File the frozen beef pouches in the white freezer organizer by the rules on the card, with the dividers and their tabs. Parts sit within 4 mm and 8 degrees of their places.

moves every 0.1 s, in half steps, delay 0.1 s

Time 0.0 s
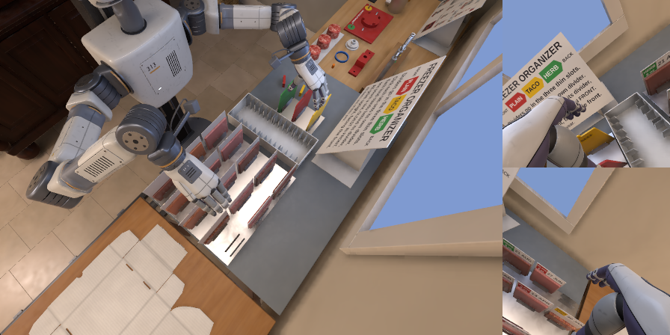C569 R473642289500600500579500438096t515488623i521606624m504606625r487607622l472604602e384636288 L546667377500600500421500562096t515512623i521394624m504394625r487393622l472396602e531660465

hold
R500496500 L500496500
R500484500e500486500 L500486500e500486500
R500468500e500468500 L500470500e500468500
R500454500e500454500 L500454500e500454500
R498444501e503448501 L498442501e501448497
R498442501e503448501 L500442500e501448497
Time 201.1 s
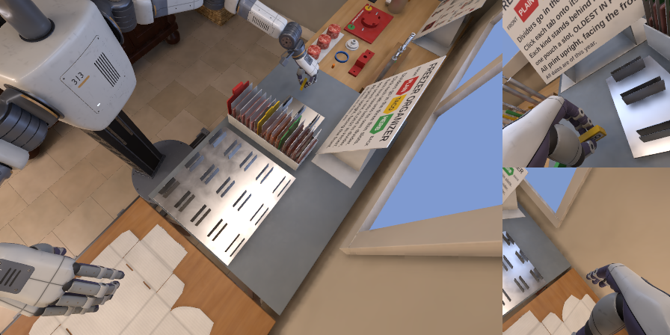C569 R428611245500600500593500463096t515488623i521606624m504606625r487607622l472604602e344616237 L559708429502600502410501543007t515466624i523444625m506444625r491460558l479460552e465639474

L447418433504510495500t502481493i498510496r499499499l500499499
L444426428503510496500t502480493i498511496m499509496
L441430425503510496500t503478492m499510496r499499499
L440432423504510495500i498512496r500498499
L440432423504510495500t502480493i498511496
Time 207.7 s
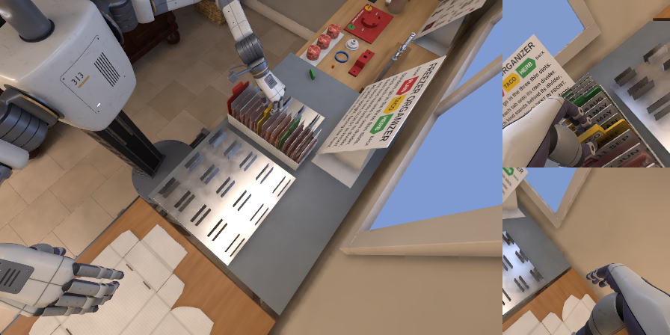C569 R428611245500600500593500463096t515488623i521606624m504606625r487607622l472604602e344616237 L517684376504600494425506566012t515468624i523441626m507441625r490457556l478459551e467633473

Lt500504500i501494500m500494500r500502507l501502505
Lt500500501r500501504l500501503
Lr500500503l500500503
Lm499500500r500500502l500500503
Ll501500502
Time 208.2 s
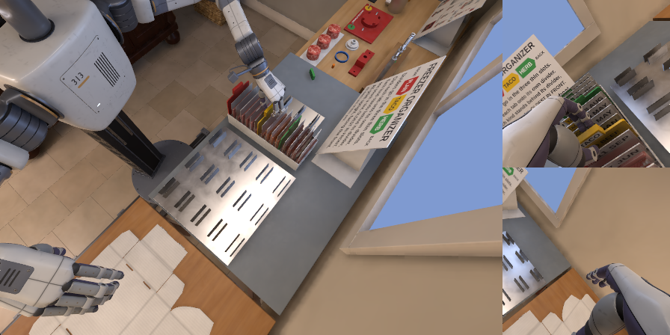C569 R428611245500600500593500463096t515488623i521606624m504606625r487607622l472604602e344616237 L517684376504600494425507566028t515475625i524432625m507432625r490459563l478461557e467633473

Lr500500502
Lr500500502l501500501
L500488500
L500468500r500501501e501480502
L513450516500496500500
L532444544500488500500
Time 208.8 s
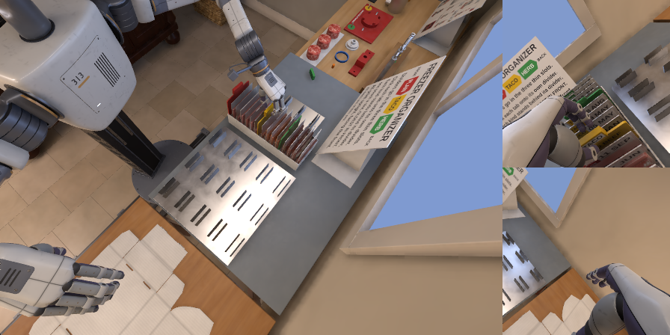C569 R428611245500600500593500463096t515488623i521606624m504606625r487607622l472604602e344616237 L518680377504600494425507566028t515475625i524432625m506432625r490460566l479461559e467632473

L554456573501480502500
L568476591501476502500
L575494601501474502500
L576506603501474502500
L576512603501472502500e485494519
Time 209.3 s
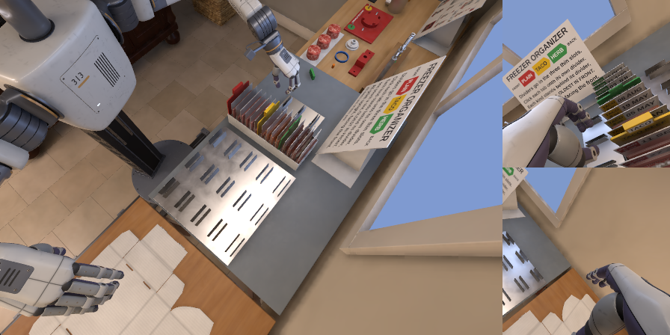C569 R428611245500600500593500463096t515488623i521606624m504606625r487607622l472604602e344616237 L531673396504600495414505552028t515475625i524432625m506432625r490460566l479461559e463628479

L574524599501472502500
L572538595503470501500
L569556593503470501500
L564568588503470501500
L563574587501470502500
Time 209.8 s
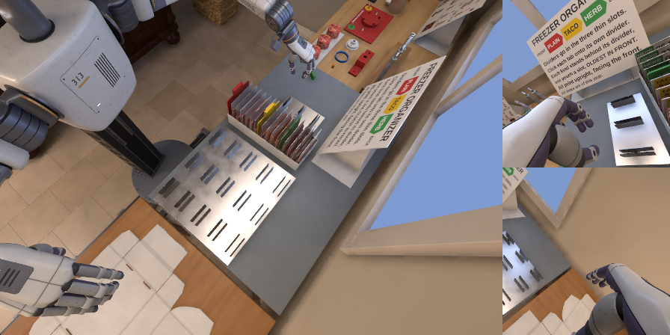C569 R428611245500600500593500463096t515488623i521606624m504606625r487607622l472604602e344616237 L549682419503600497405503530028t515475625i524432625m506432625r490460566l479461559e461629481

L561576583501468502500
L563576582503468501500
L562576580503468501500e523524466
L563576582503470501500e528522458
L560574581503470501500e532528449
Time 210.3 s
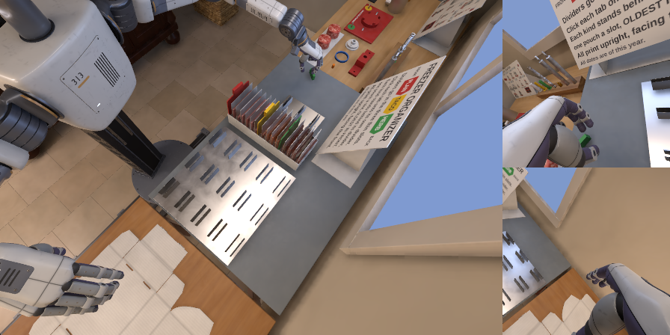C569 R428611245500600500593500463096t515488623i521606624m504606625r487607622l472604602e344616237 L563700439501600499400501505028t515475625i524432625m506432625r490460566l479461559e464635477

L558572578503472501500
L549558565502476499500
L535542545502482499500
L520524526502488499500
hold
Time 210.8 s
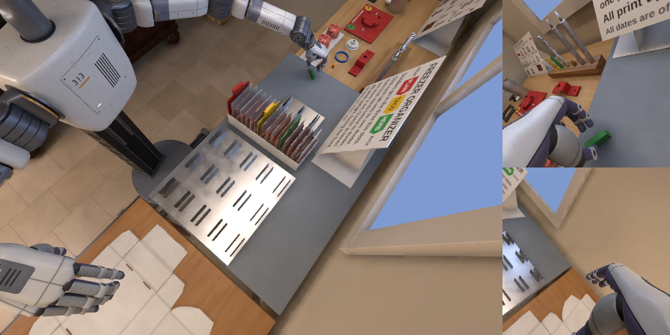C569 R428611245500600500593500463096t515488623i521606624m504606625r487607622l472604602e344616237 L574714454500600500401500486028t515475625i524432625m506432625r490460566l479461559e471643464

hold
hold
hold
hold
L502500499
hold
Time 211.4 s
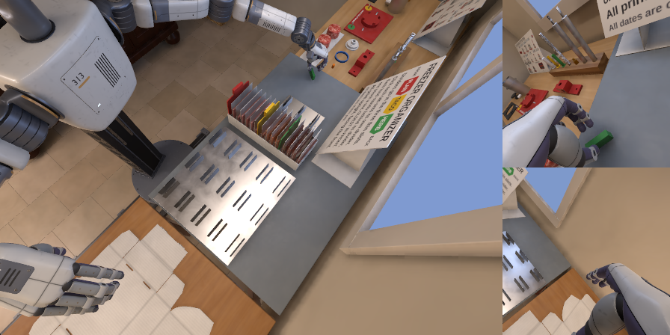C569 R428611245500600500593500463096t515488623i521606624m504606625r487607622l472604602e344616237 L575714455500600500401500484028t515475625i524432625m506432625r490460566l479461559e472644462

L502500499
hold
hold
L500520500500496500500
L498538501500494500500
L497546499498492501500
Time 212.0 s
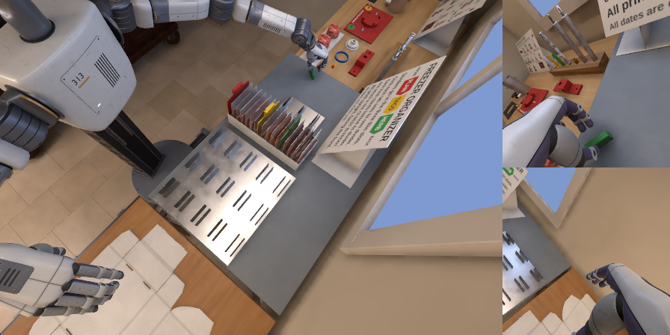C569 R428611245500600500593500463096t515488623i521606624m504606625r487607622l472604602e344616237 L575716455500600500402500483028t515475625i524432625m506432625r490460566l479461559e472644461

L498538501500494500500
L500522500500496500500
hold
hold
hold
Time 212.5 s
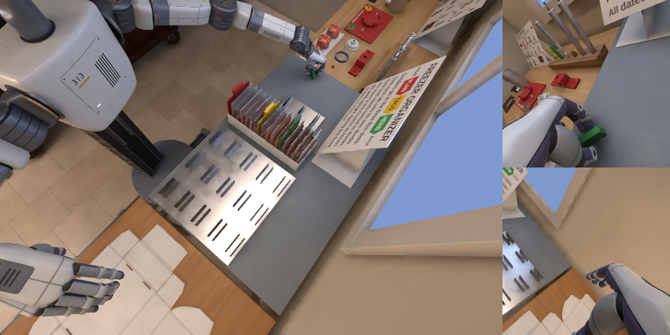C569 R428611245500600500593500463096t515488623i521606624m504606625r487607622l472604602e344616237 L575722455500600500402500479028t515475625i524432625m506432625r490460566l479461559e473648457

Lt500489500i500511500m500511500
hold
Lt500494500i500506500m500505500
Lt500498499i500502500m500501500
Lt501487496i499506498m500505498r500500498l500500499
Lt502477491i498512496m500510495r500500497l500500497
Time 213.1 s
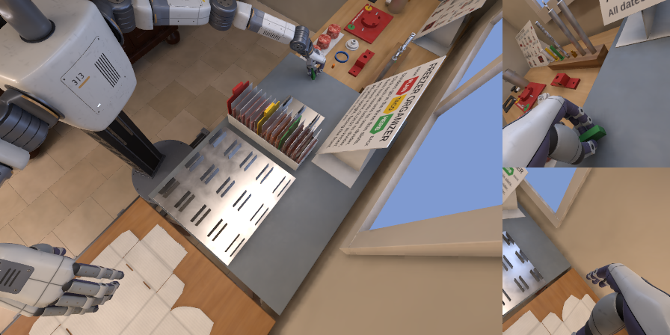C569 R428611245500600500593500463096t515488623i521606624m504606625r487607622l472604602e344616237 L575722455500600500402500479011t515466625i524441626m506440625r490460566l479461559e473648457

Lt503472488i497514494m499513494r500500497
Lt503475489m499512494r500500497l501500497
Lt503477490i497513495r500500497
L500498500t503478491m500511495r500500497l500499498
L500486500500496500500t503479492i498512496r500500497l500500498
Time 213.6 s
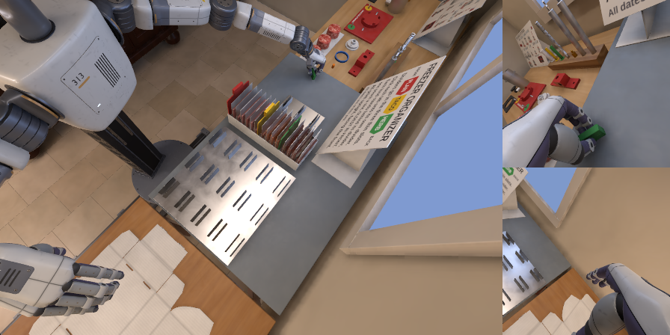C569 R428611245500600500593500463096t515488623i521606624m504606625r487607622l472604602e344616237 L575722455500600500402500479006t515463624i523442625m506442625r491460562l479461555e473648457

L500466500500488500500t503481493i498511496m500510496r500500497l500500498
L497444499502478499500t502482493m499509496l500499498
L491424500502466499500t502484494i499509496m499508496r499499498l500499498
L481432499502458499500t501486495i499508497m499507497e497452529
L470460500502454499500t501487495m500506497r500499499l500499499
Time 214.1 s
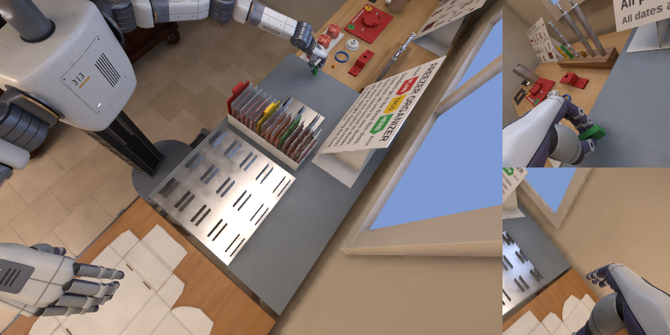C569 R428611245500600500593500463096t515488623i521606624m504606625r487607622l472604602e344616237 L574713455500600501406501467006t515463624i524442625m506442625r490460558l479459552e472643461

L462488497502454499500t502486495m500507497r500498499
L458500497502454499500t502484495
L458500497502456499500t502482493i498510496m499508496
L457502495500456500500r500499499
L457500495500456500500
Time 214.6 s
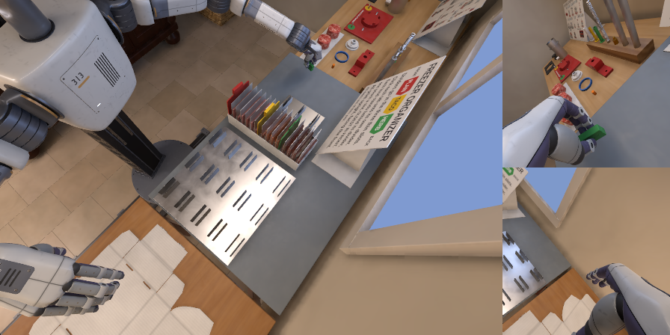C569 R428611245500600500593500463096t515488623i521606624m504606625r487607622l472604602e344616237 L566708455501600502424503435007t515464624i524442625m506442625r490458556l478458551e471638466

L457500495503454501500
L458502497503454501500t502481493m500509496
L459502494503454501500t502480492i498511496
L457502495500456500500e508498489
L457500495502456499500
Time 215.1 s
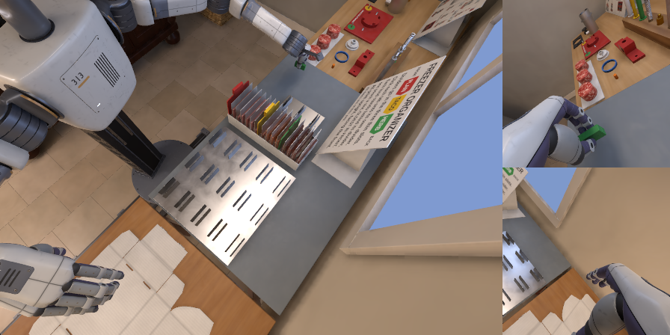C569 R428611245500600500593500463096t515488623i521606624m504606625r487607622l472604602e344616237 L556708454501600504454504411006t515464624i524443625m507442625r490457556l478458551e471638465

L458500497502456499500
L458502497503456501500t502481493i498510496
L461508498501456502500
L465520498500456500500
L474540498502458499500t502482494i497509497
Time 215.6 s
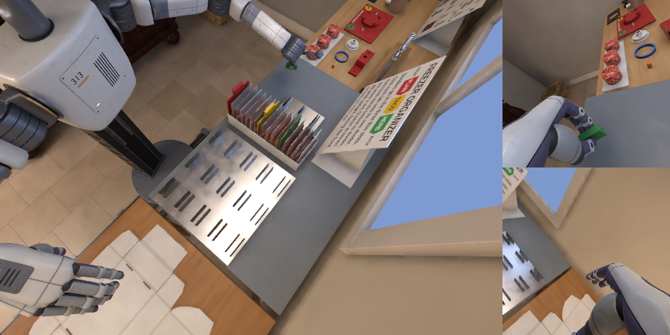C569 R428611245500600500593500463096t515488623i521606624m504606625r487607622l472604602e344616237 L546709453500600506488506401006t515464624i525443625m507442625r490457556l478458551e472639463

L486562498502462499500
L495568498503470501500
L500554500500480500500t502484495i499509497m499508497
L502530499500490500500t502486495i499508497m499507497
Lt502487495i499507497m499506497
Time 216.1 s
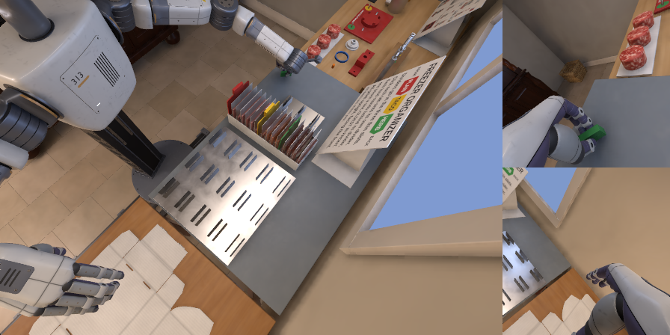C569 R428611245500600500593500463096t515488623i521606624m504606625r487607622l472604602e344616237 L542721453499600506517507402007t515464624i524442626m507442625r490457556l478458551e474647454

L500502500t502489497i499506498m499505498
Lt502490497
Lt502486495i498507497m500506497
L500500500t501490497i499506498m500505498
Lt500497499i500502499m500502499
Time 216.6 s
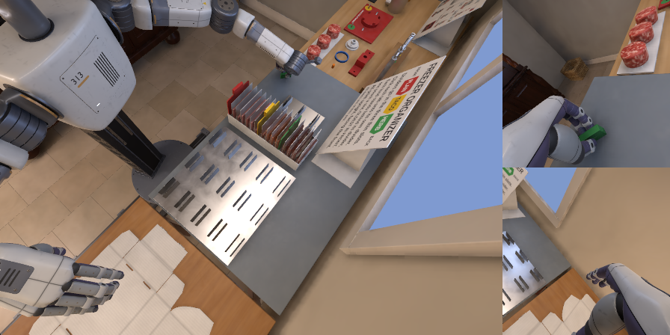C569 R428611245500600500593500463096t515488623i521606624m504606625r487607622l472604602e344616237 L542722453499600506518506402007t515464624i524442625m506442625r490457556l478458551e474648452

L500498500t500501500i500499500m500499500
Lt500503500i500497500m500497500
Lt500505500i500495500m500495500
Lt500510500i500491500m500490500r500500503l500501501
Lt500507500m500493500r500501504l501502505
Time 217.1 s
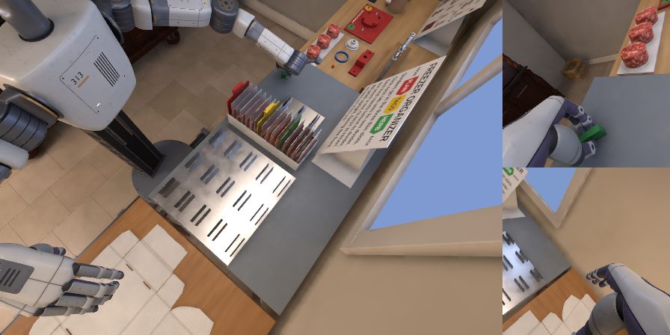C569 R428611245500600500593500463096t515488623i521606624m504606625r487607622l472604602e344616237 L542722453499600506518506402014t515468625i524439625m506439625r490457556l478458551e474648452

Lr500502507l500501504
Lr500501504l500501503
Lr499499503l500500502
Lr500500502
Lr500500502l500500502
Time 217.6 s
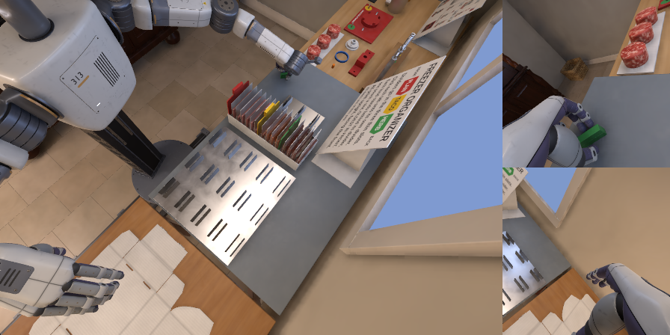C569 R428611245500600500593500463096t515488623i521606624m504606625r487607622l472604602e344616237 L542722453499600506518506402028t515475624i524432625m506432625r490458563l478460557e474648452

L500494500
L500472500r500501501l500500502
L500452500497500499500r500501501e500470525
L499454503493500499500r500501501e499470528
L499474503488506499500t500502500i500498500m500498500l501501501e489478535
L499490503489542501500e477480559
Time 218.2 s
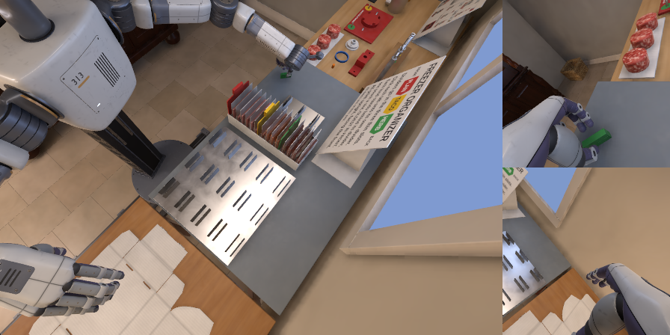C569 R428611245500600500593500463096t515488623i521606624m504606625r487607622l472604602e344616237 L542715453500600505518505402028t515475625i524432625m506432625r490460565l478460559e474644456

L501498502494582501500e463476585
L500500500497608499500
L498500501499614498500
L498500501500614500500
L498500501500616500500
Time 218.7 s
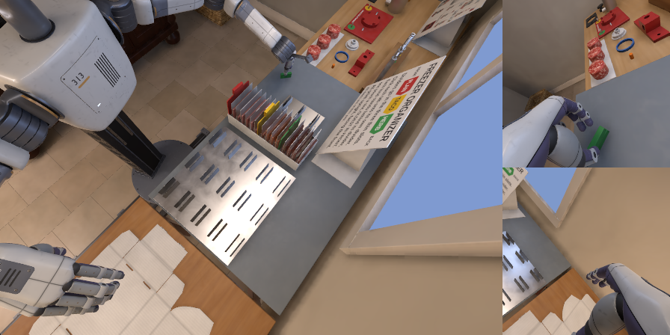C569 R428611245500600500593500463096t515488623i521606624m504606625r487607622l472604602e344616237 L542714453500600500458500409032t515477625i524430625m506430625r490460566l479461560e466639474

L499502498500618500500e443476568
L500500500499614498500
L500500500499604498500
L501500502497592499500
L500500500497582499500e484484517
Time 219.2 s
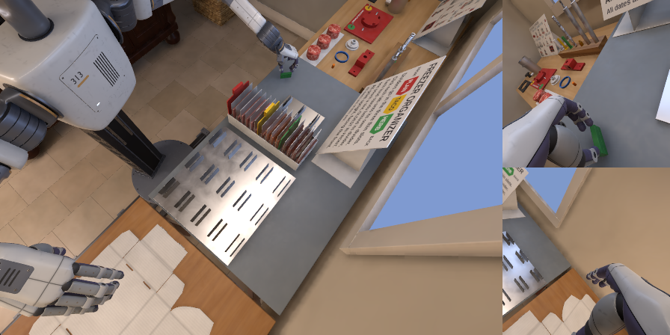C569 R428611245500600500593500464096t515488623i521606624m504606625r487607622l472604602e344616237 L542714453499600501402500479032t515477625i524430625m506430625r490460566l479461560e453634489

L504500503497572499500
L503498501499564498500
L504498503500558500500
L501500502500558500500
L503500501500562500500e504528491
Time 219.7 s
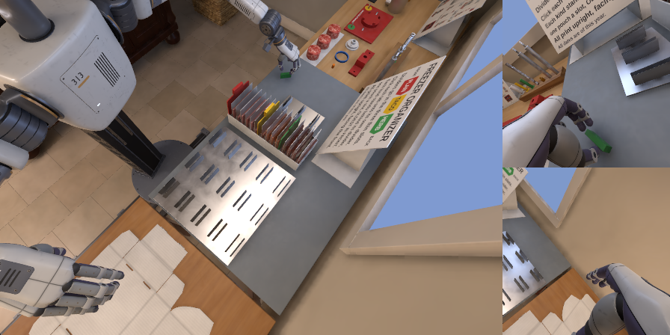C569 R428611245500600500593500463096t515488623i521606624m504606625r487607622l472604602e344616237 L542714453499600500407499537032t515477625i524430625m506430625r490460566l479461560e451632491

L500500500499568498500
L501500497499570498500e516548478
L502500499500584500500
L500502500500598500500
L500500500498578501500
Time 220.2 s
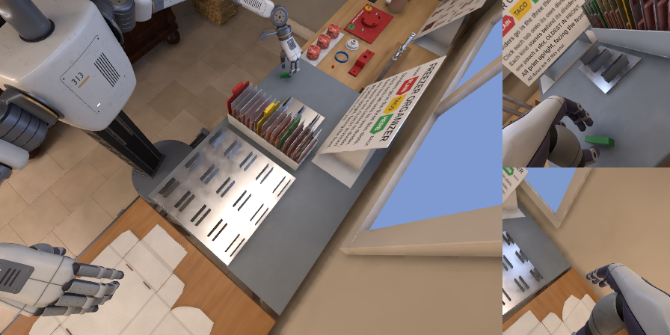C569 R428611245500600500593500463096t515488623i521606624m504606625r487607622l472604602e344616237 L542714453500600501440499580032t515477625i524430625m506430625r490460566l479461560e454641486

L499500498498540501500
hold
hold
hold
L502502499502508499500
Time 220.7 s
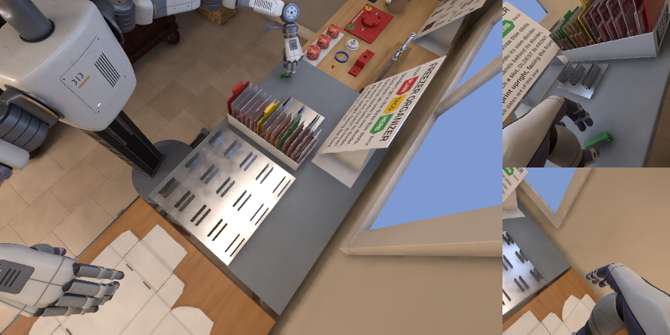C569 R428611245500600500593500463096t515488623i521606624m504606625r487607622l472604602e344616237 L542714453500600500471500596032t515477625i524430625m506430625r490460566l479461560e461645478

L504508500502514499500
L503522501500520500500
L502536504500518500500
L500542500500514500500
L500536500
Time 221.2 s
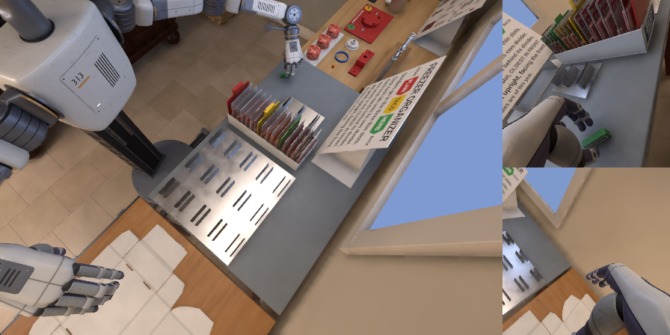C569 R428611245500600500593500463096t515488623i521606624m504606625r487607622l472604602e344616237 L542718453500600500482500598032t515477625i524430625m506430625r490460566l479461560e465647472

L500522500
hold
hold
hold
hold
Lt500487500i500512500m500511500
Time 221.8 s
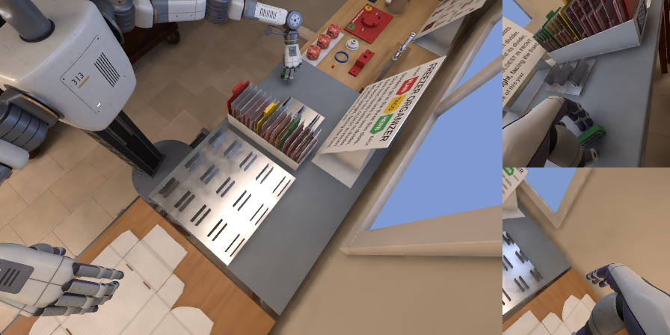C569 R428611245500600500593500463096t515488623i521606624m504606625r487607622l472604602e344616237 L543723453500600500485500599032t515477625i524430625m506430625r490460566l479461560e467650467

hold
Lt500492500i499508500m500508500
Lt501488496i498506498m500505498r500500499l500500499
Lt503475489i497513495m499511494r500500497l500500497
Lt504466482i497518492m499516491l501500497
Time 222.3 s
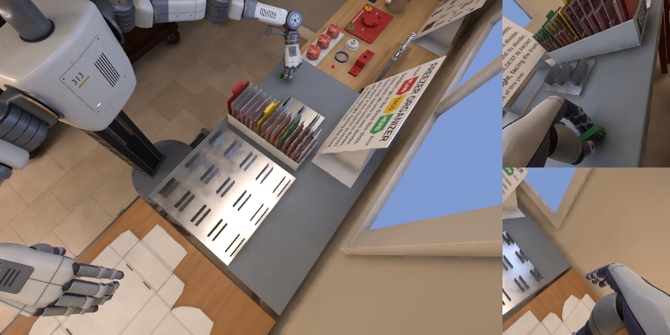C569 R428611245500600500593500463096t515488623i521606624m504606625r487607622l472604602e344616237 L543723453500600500485500599009t515464624i523441625m506440625r490460566l479461560e467650467

Lt505465481i497520491m499518491r500500497
L500498500t505465480i497521490r500500497l501499497
L500484500500498500500t504466481i497520491
L500464500500496500500t504469484i497517492m495516491r500500497l500500498
L500434496501490497500t503473487i496514494m495514493r500499497l500500498
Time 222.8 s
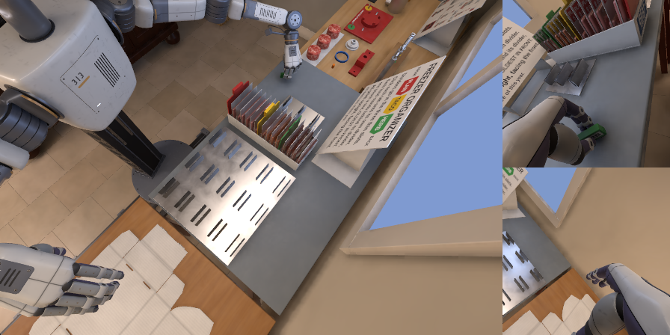C569 R428611245500600500593500463096t515488623i521606624m504606625r487607622l472604602e344616237 L543722453500600500484500599005t516462623i525442625m510441625r490460561l479460555e466650468

L498406483500484496500t503477490i496511496m497512494l500500498
L497392459499480494500t504480492i497511496r500499498l500499498
L495400430499478494500t504481492m499511495
L494418406502478495500t503482493i498511496m499510495r499499499l500499499
L494432393502478495500r499499499l500499499e489470517
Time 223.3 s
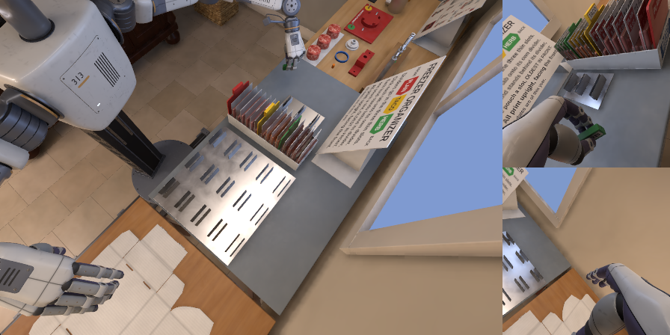C569 R428611245500600500593500463096t515488623i521606624m504606625r487607622l472604602e344616237 L542702446504600501472500596006t515462623i524442625m506441624r491459557l479460552e458640482

L495442386500478496500t503479491m500511495e502470504
L494444384499476494500t503477490i497512495r500499499l500499499e509474495
L494442384499476494500t503476490i497513495m499512495r500498499
L492440385499476494500t504476489m499512494
L492444385500478496500
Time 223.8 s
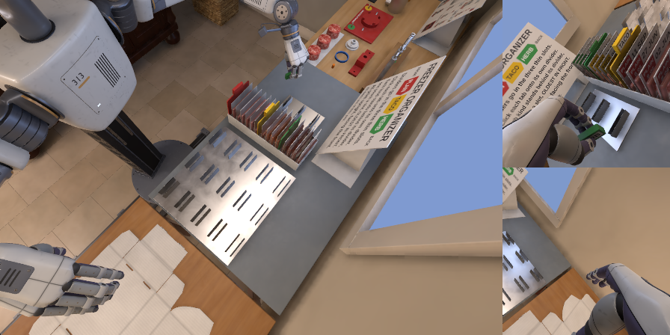C569 R428611245500600500593500463096t515488623i521606624m504606625r487607622l472604602e344616237 L541687420508600503454501589006t515462623i523442625m506441624r490457556l478458551e459634483

L493446382501476493500
L494452379501476493500t503476490
L494462377501476493500
L494478375500476496500
L494494372500476496500t503478491m499511495e550494411
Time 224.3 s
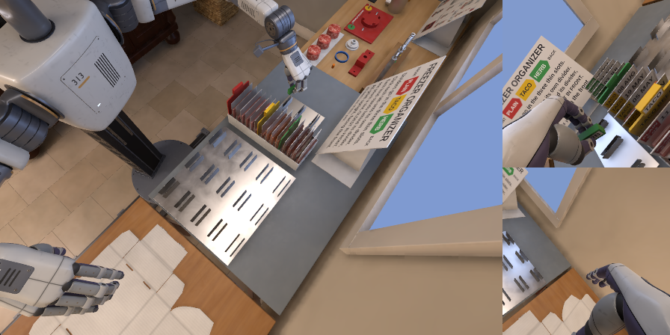C569 R428611245500600500593500463096t515488623i521606624m504606625r487607622l472604602e344616237 L540675392513599506438503579006t515463624i523442625m506441624r490457556l478458551e468631472

L494506375502476495500e546496406
L494510379501478493500t503479491i498512495m499510495e541498402
L495510399499482494500
L496506428500488496500t502480492i498511496
L497506459501492497500t503479491i498512495
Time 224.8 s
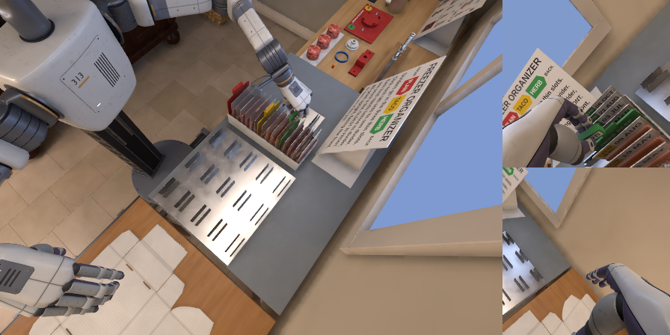C569 R428611245500600500593500463096t515488623i521606624m504606625r487607622l472604602e344616237 L539675363516598509425506566006t515463624i524442625m506441624r490457556l478458551e478631451

hold
hold
Lt503477490m500511495
hold
hold
